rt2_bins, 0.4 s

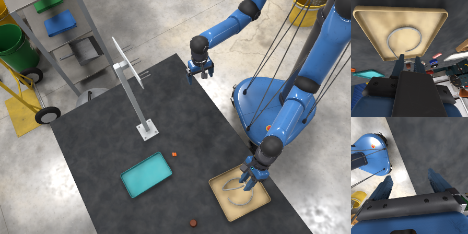R 527 50 981, 2 5 -100, 99 14 3, 94. L 486 565 940, 45 32 -83, -14 95 29, 29. Camera 707 766 2155, -2 -43 -90, -97 24 -10

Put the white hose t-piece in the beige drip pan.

0 128 128 128 128 128 128 0 129 127 89 107 116 166 189
